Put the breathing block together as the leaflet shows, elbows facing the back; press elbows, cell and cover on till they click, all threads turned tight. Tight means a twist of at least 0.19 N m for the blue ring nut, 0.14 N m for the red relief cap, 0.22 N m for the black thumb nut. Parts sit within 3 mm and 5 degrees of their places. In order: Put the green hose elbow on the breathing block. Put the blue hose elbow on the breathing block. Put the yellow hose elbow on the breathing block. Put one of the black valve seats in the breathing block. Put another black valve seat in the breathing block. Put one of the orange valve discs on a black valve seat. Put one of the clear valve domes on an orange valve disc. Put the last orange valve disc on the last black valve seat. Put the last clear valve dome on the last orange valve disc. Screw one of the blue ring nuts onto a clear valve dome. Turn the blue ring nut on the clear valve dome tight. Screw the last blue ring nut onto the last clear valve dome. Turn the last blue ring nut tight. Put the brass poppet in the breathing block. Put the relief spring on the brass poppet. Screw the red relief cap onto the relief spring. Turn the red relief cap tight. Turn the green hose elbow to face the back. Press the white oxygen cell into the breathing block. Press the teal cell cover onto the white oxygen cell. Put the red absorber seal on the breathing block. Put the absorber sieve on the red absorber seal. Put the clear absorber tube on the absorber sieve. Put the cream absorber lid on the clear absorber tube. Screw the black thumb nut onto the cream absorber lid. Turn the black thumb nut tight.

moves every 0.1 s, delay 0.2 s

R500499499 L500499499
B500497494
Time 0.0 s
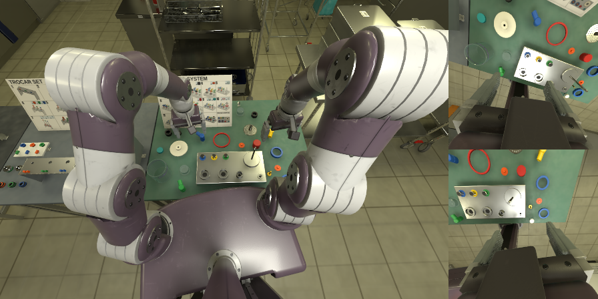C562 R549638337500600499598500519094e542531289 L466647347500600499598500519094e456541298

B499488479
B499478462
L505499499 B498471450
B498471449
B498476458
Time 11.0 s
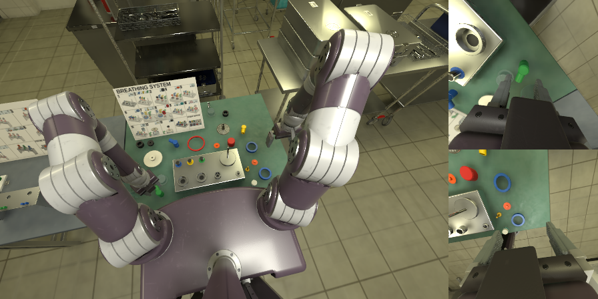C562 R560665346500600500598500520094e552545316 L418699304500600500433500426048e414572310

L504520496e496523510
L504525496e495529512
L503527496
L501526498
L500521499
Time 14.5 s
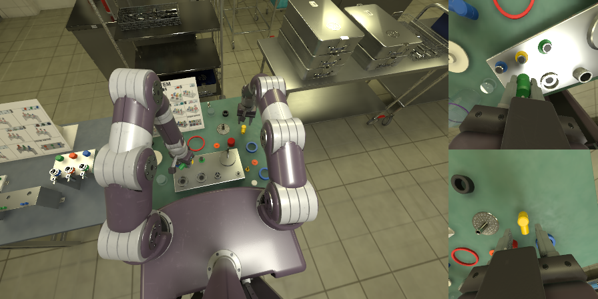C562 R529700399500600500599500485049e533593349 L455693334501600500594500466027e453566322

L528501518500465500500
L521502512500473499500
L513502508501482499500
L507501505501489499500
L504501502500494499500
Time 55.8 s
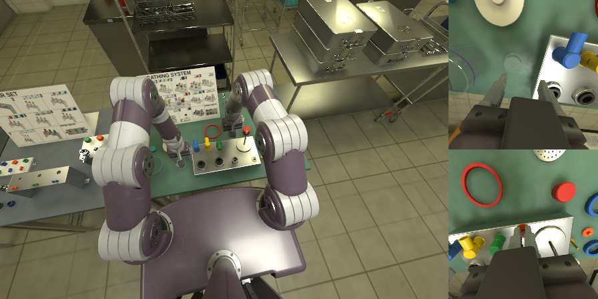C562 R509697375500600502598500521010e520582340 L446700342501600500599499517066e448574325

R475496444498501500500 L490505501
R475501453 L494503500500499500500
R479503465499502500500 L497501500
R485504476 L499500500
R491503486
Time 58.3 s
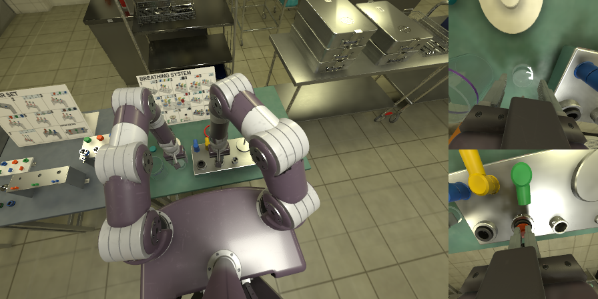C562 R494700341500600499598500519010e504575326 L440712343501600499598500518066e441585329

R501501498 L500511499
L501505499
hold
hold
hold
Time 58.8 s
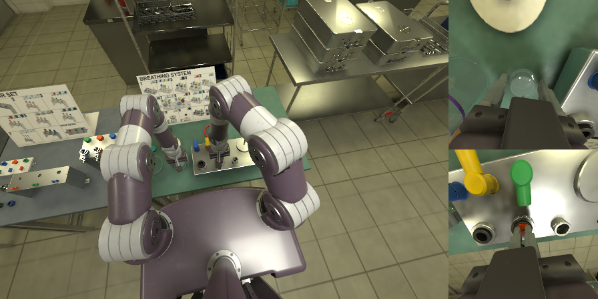C562 R494702341500600500598500519010e504576327 L440719343500600500598500518066e442592331

R500500499500500500522
hold
hold
R501498500
R501493500
R502487499
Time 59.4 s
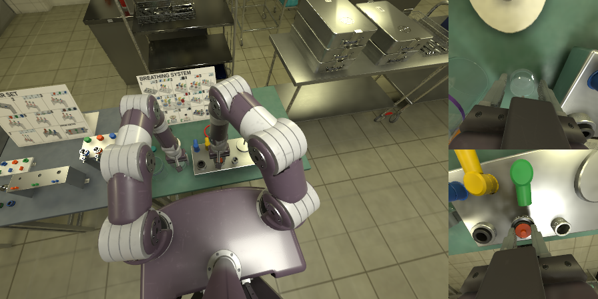C562 R494702341500600500598500519032e504577327 L440719343500600500598500518066e442592331

R508482500500501500500
R517480502
R533485505500503500500
R548493508500504499500
R557501510500504499500
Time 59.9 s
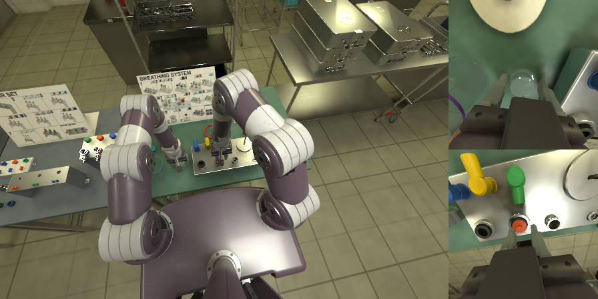C562 R498695342500600500598500518032e508570326 L441719343500600500598500518066e442592331

R560506510500504499500
R561510512500504499500
R561511515
R559512519501500499500
R557513522501498499500
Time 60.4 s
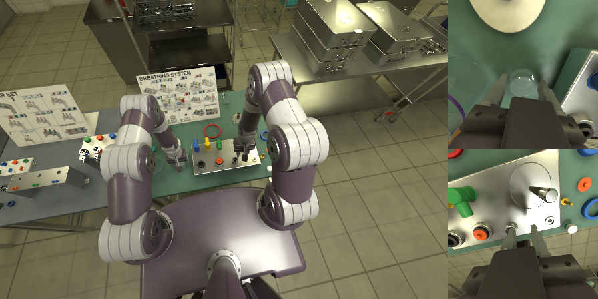C562 R526696347500600499599500511032e529570333 L440719343500600500598500518066e441592331

R555514525500496499500
R551514526500496499500
R543513524501496499500
R534511518501497499500 L499500499
R523507512501498498500
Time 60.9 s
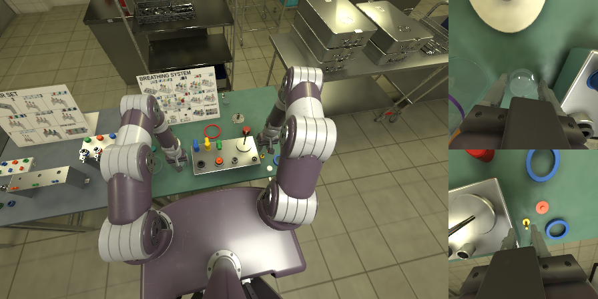C562 R554703359499600499599501515032e551579339 L440719343500600500598500518066e441592331

R514504508
R507502504500499499500
R504501502
hold
hold
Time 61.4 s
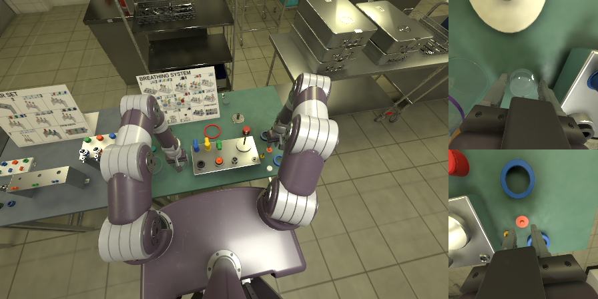C562 R565707366500600499598500519032e559585340 L440719343500600500598500518066e441592331

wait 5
R499499499
hold
hold
hold
R498504498
R497510497501500500500
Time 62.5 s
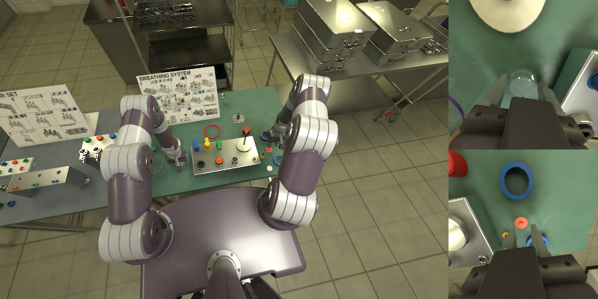C562 R566708366500600500598500519032e559585341 L440719343500600500598500518066e441593331

R496518497
R496523498
R497520498
R499514498
R499506498 L500499499
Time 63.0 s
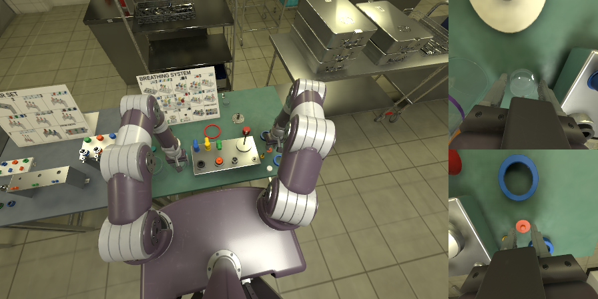C562 R565715366500600500598500519032e559592342 L440719343500600500598500518066e441593331

hold
hold
R500499499
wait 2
R499499499500500500468 L499499499500501500469
hold
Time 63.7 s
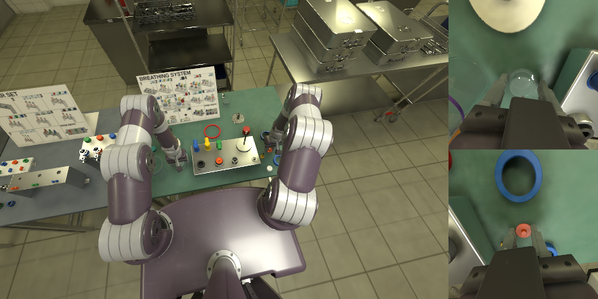C562 R564719365500600500598500519032e559595343 L440719343500600500598500518066e441592331

hold
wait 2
R500498499 L500499499
R500492499 L500493499
R499484499 L499485499500499500500
R492471496500499500500 L498473498
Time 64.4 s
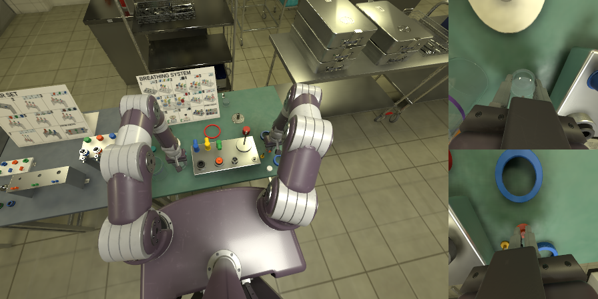C562 R564719365500600500598500519010e559595343 L440719343500600500598500517045e441592330

R482461491500498500500 L495461497
R468458484500497500500 L492449496
R456461478499496501500 L490442495
R447468474499495501500 L488438495
R443475473499496501500 L488439496499499499500
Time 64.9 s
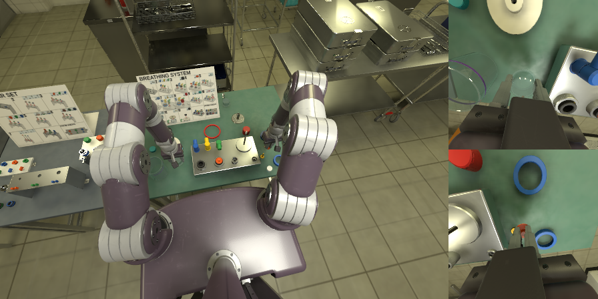C562 R557704362501600501598499521010e553580339 L438702343499600501598500518045e440577326

R439482476499497501500 L490446496
R436487480499497501500 L492454496
R434492484 L494467497
R433495487 L496480498
R432498488499501502500 L499491499
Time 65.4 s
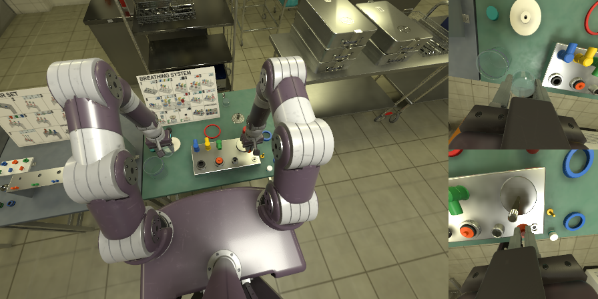C562 R528691351501600501596499528010e530566332 L434673342500600501598499519045e438553311

R432500487499502502500 L500496500
R434503484500503502500
R436506483500504502500
R444508483500504501500
R455508484499504501500
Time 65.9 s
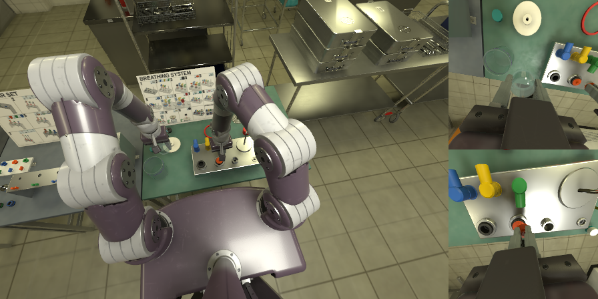C562 R494691344501600500597499525010e506568324 L433668341500600500598500519045e438549307

R468506488500503502500
R480504492500502502500
R489502496
R495501497
hold
